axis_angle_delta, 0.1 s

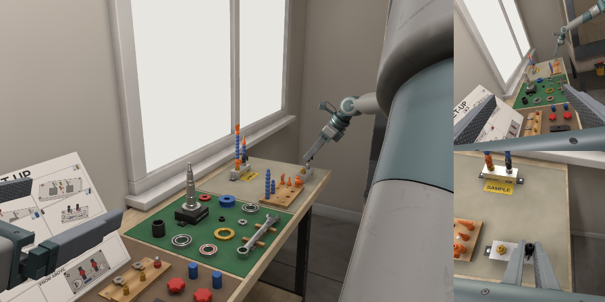R 663 -596 84, 56 13 -82, 22 -98 0, 16. L 453 396 329, 46 -86 -22, -89 -42 -19, 128. Base. Camera 37 539 525, 65 -69 -31, -73 -68 -1

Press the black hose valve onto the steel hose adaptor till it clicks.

right position: -0.1 0.0 -1.1; gripper: 0.0
left position: 0.0 0.0 0.0; rotation: -0.28 -0.96 0.00 0.1
base: 0.0 0.0 0.0
